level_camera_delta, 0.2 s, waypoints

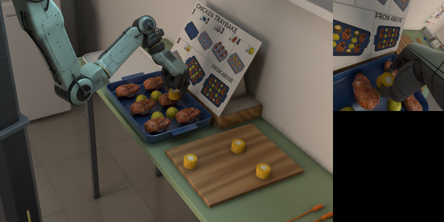R 55 954 1541, 0 100 0, 86 0 -51, 22, tips 19 28 149, 20 84 150, 8 54 76, -13 52 67. Base. Camera 1900, 1 56 83, 100 -2 0

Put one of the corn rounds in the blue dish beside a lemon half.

R493500550501500500485t501510498i501492498m500500500r500500500 B500500500
